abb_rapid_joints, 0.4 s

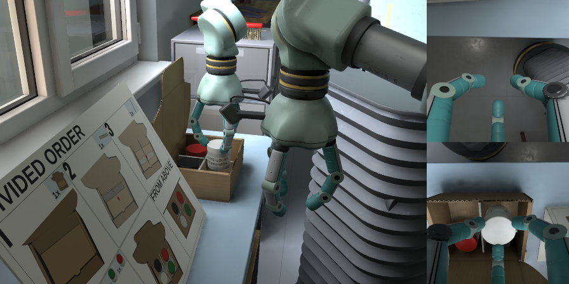R joints 109 27 -118 111 122 -79 73, 453 -114 830, 0 0 -100, 89 45 0, 43, tips 0 -28 146, 26 15 146, -25 15 146. L joints 85 43 -73 106 -138 132 -77, 480 219 890, 0 0 -100, -3 -100 0, 40, tips 0 28 147, 24 -14 147, -24 -14 147. Torso joints 252. Base. Camera 768 657 1199, -33 -85 -41, -93 36 2
T_ROB_R: MoveAbsJ [108.8,27.2,-117.8,110.8,121.8,-78.7,73.2], vmax, fine, tool0;
T_ROB_R: g_MoveTo 42.6;
T_ROB_R: Set_thumb [0.0,-28.5,146.1];
T_ROB_R: Set_index [26.1,15.2,146.2];
T_ROB_R: Set_middle [-25.2,14.7,146.4];
T_ROB_L: MoveAbsJ [84.7,42.9,-72.5,106.4,-138.2,131.8,-77.2], vmax, fine, tool0;
T_ROB_L: g_MoveTo 39.7;
T_ROB_L: Set_thumb [0.0,28.2,146.6];
T_ROB_L: Set_index [24.1,-14.0,146.8];
T_ROB_L: Set_middle [-23.9,-13.7,146.8];
Set_torso [252.4];
Set_base [0.0,0.0,0.0];

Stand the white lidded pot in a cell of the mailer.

T_ROB_R: MoveAbsJ [103.5,26.9,-119.2,110.5,114.7,-75.7,74.2], vmax, fine, tool0;
T_ROB_R: g_MoveTo 27.9;
T_ROB_R: Set_thumb [0.0,-20.0,143.1];
T_ROB_R: Set_index [15.7,9.4,142.0];
T_ROB_R: Set_middle [-13.4,8.3,142.1];
T_ROB_L: g_MoveTo 39.9;
T_ROB_L: Set_thumb [0.0,28.1,146.6];
T_ROB_L: Set_index [23.9,-13.9,147.1];
T_ROB_L: Set_middle [-24.2,-13.7,147.0];
